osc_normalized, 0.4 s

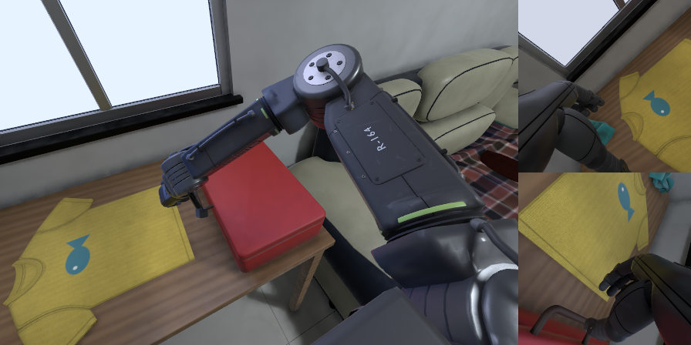R 556 -44 146, 44 -44 -79, 32 89 -32, 38, tips 13 16 104, 18 66 105, 4 67 105, -10 67 102, -23 69 92. L 437 355 348, 0 0 -100, -100 0 0, 81, tips 13 10 103, 18 -89 104, 3 -90 105, -11 -90 102, -24 -88 86. Base. Head -28 45. Camera 125 -36 629, 62 -33 -71, -47 -88 0

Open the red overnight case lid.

[-0.012, -0.037, -0.065, -0.204, -0.039, 0.369, 0.22, -0.004, 0.022, 0.000, 0.000, -0.030, -0.001, 0.000, -0.025, 0.001, 0.000, -0.020, 0.000, 0.000, -0.022, 0.000, 0.000, 0.000, 0.000, 0.000, 0.000, 0.000, -1.00, 0.000, 0.000, 0.000, 0.000, 0.000, 0.000, 0.000, 0.000, 0.000, 0.000, 0.000, 0.000, 0.000, 0.000, 0.000, 0.000, 0.000, 0.000, 0.000, 0.000]
